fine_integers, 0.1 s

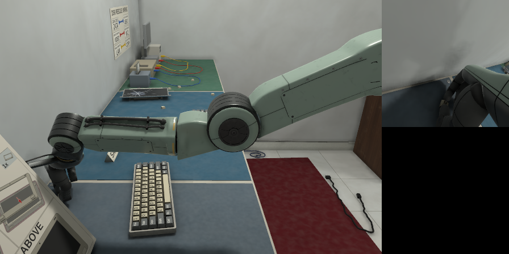R 861 -148 4, 0 0 -100, 54 -84 0, 2, tips 22 39 129, 24 69 131, 8 52 86, -13 48 76. Base. Camera 548 537 505, -4 -91 -41, -100 5 0
86067,-14835,369,30128,8811,53,214,2216,3943,12907,2445,6893,13093,778,5242,8558,-1329,4830,7626,0,0,0

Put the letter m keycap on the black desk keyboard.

86085,-14834,1854,30132,8803,60,0,2294,4547,12605,2529,6304,12794,778,5244,8145,-1330,4832,7378,1,-5,5
